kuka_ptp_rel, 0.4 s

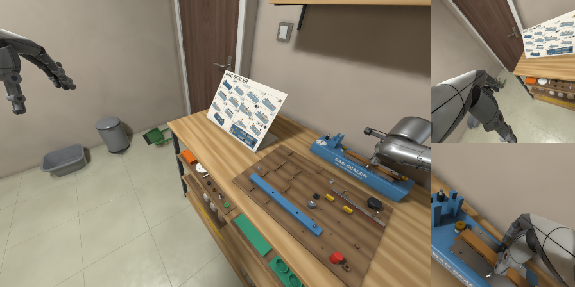R joints 47 81 -63 93 47 -62 83, 661 -613 75, 0 -3 -100, 71 -70 2, 12, tips 17 31 122, 19 71 123, 7 47 72, -11 45 64. L joints 65 112 -31 132 101 -76 48, 472 399 414, 0 0 -100, -100 0 0, 104, tips 9 10 133, 25 -112 135, 6 -113 135, -11 -113 131. Torso joints 665. Base. Camera 138 5 573, 76 5 -65, 6 -100 0

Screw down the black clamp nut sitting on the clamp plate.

R: PTP_REL {A1 4.04, A2 4.25, A3 -5.54, A4 -4.93, A5 28.90, A6 23.63, A7 -52.09}
R: GRIP(12.2)
R: SET_thumb({thumb_x -0.3, thumb_y -0.8, thumb_z 1.0})
R: SET_index({index_x -1.0, index_y -0.1, index_z 1.0})
R: SET_middle({middle_x 0.0, middle_y -0.7, middle_z 5.5})
R: SET_ring({ring_x 0.0, ring_y -1.4, ring_z 4.3})
L: PTP_REL {A1 -7.63, A2 0.14, A3 7.69, A4 -0.56, A5 0.40, A6 0.17, A7 -0.11}
SET_torso({t1 -0.9})
